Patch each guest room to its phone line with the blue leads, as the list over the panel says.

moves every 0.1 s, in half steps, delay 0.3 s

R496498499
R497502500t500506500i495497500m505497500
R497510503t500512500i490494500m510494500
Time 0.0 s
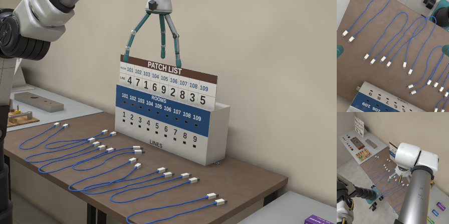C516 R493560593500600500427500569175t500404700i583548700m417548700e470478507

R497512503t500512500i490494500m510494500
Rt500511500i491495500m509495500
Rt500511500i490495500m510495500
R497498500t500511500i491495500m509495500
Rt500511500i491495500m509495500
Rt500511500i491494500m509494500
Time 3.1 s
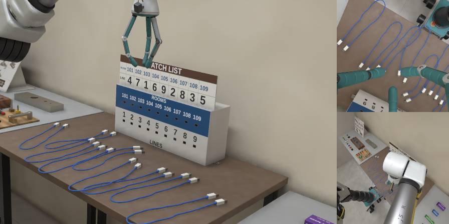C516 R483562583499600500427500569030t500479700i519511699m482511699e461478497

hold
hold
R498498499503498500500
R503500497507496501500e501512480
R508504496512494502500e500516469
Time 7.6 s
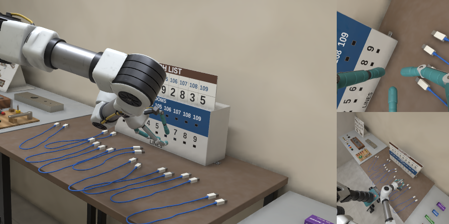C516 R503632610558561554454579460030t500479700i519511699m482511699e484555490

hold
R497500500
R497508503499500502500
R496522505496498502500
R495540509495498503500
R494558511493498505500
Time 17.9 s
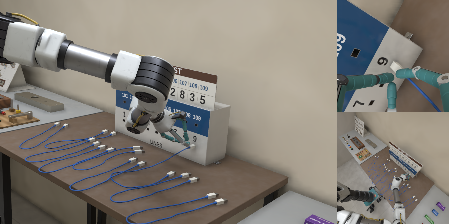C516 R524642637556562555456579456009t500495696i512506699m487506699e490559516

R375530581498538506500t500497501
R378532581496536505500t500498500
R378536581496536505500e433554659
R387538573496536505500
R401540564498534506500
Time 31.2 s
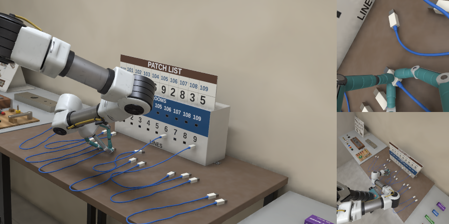C516 R452662655545571554455571445005t500496695i511503698m489503698e480581556

R533426506503502497500i469489485m531488485
R561424514504502495500e529442474
R589432521504504495500
R608450526505504497500i468489485m532489485
R617468528505504497500
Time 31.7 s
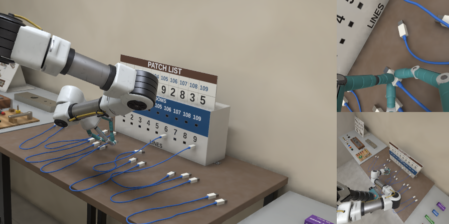C516 R455653656546570555455571446005t500496695i511503698m489503698e482577555

R618482532505504497500
R609496537504504495500
R589506539i467490485m532490485
R565516535503502497500
R541518528504502498500
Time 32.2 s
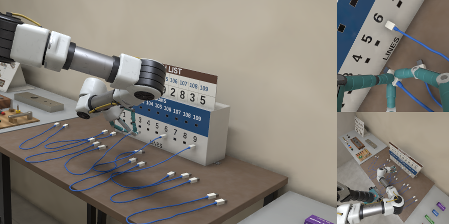C516 R477645662549567556456574450005t500496695i511503698m489503698e486567549

R520514519t500509497i467491485m533490485
hold
R499500504501500498500i467491484
Rt500508497i466490484m534491484
hold
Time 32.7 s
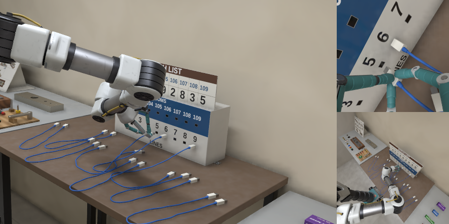C516 R489648668551565556456576452005t500496695i511504698m489503698e486568549

Ri467491485
R499498502t500507498
R502498504500500497500
R507498508501500496500i466491484
R507498511502500494500
R508498512m534491484
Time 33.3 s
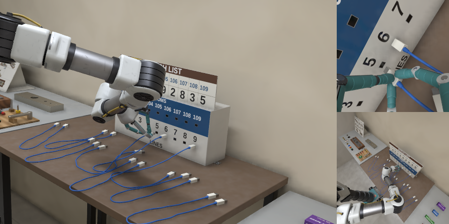C516 R490648668551565556456576452005t500496695i511504698m489504698e486568550

R508498512t500506498
R511496514501500498500i467492484
R511496514
R511494514i466492484m534492484
R515494517e500492510
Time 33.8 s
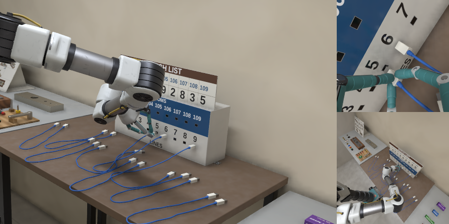C516 R492648670553563557458578453005t500496695i511504698m489504698e485569551

R518494519501500498500
R516494518t500504499
R517494517
R513494513m534491484
R511494509
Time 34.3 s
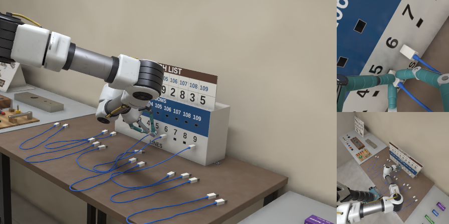C516 R494648673553563557458578453005t500498695i511506698m489506698e485568553

R502498501t500501500i466489484
R492500494500500500500
R491502492
hold
Ri464489483m536490483
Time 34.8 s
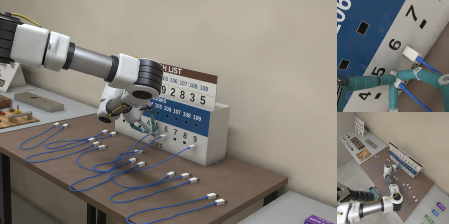C516 R495647673553563557458578453005t500499695i511507698m490507698e485568553

hold
Rt500503499i464491483
Rt500503499i465492484m535492484
R491492492t500501499i482495493m518495493
R483480486t500501500i500500501m501500500
R474466469t500499500i501501500m499501500
R463454447496496502500t500499500i501502500m499502500
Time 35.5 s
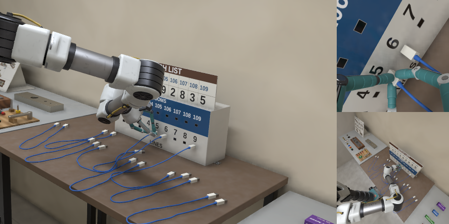C516 R494648673553563557458578453006t500496696i511505698m489504698e485568553

R465462420496494502500t500497500i500501499m499502500
R472490398495492503500t500488502i506504501m494505501
R477516379496492505500t500487503i506504501e517490390
R481530368495490506500t500489503i505504501m495504501
R482536367495490506500t500495502
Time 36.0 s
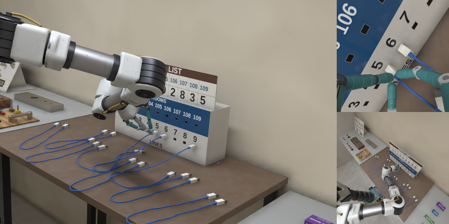C516 R489642666551564557459577451010t500494696i513506698m488505698e487565547

R482540367493490505500t500497501
R483542378493492505500
R484542396495492503500
R486540422496492505500i500501500
R492536447497494503500
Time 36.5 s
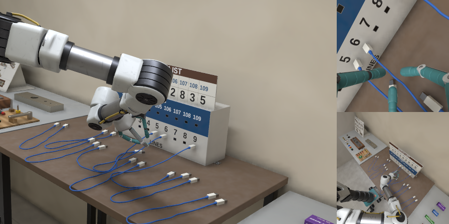C516 R486648640545567558459574446029t500479699i519510699m482510699e490564523

R494526469497494503500
R497514485
hold
hold
hold
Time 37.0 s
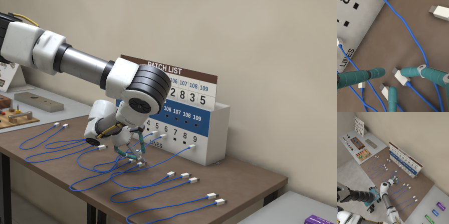C516 R483656624541570559460571442030t500479700i519511699m482510699e488565509

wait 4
R499496502
hold
hold
hold
R498504506500506500500
R498510509500510500500
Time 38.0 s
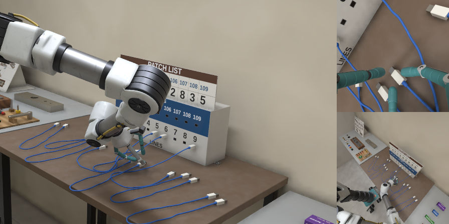C516 R483657623540571559460571442030t500479700i519511699m482510699e487565508

R498518512500512500500
R498518509
R499516504
R497512500
hold
hold
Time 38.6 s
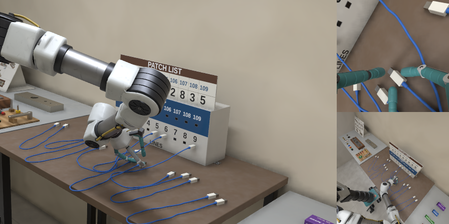C516 R484660625543571556457571444030t500479700i519511699m482510699e488567512

hold
R497500500t500503500i498499500m502499500
R497502500498502499500t500508500i494496500m507496500
Rt500511500i491495500m510495500
Rt500503499i497498499m503498499
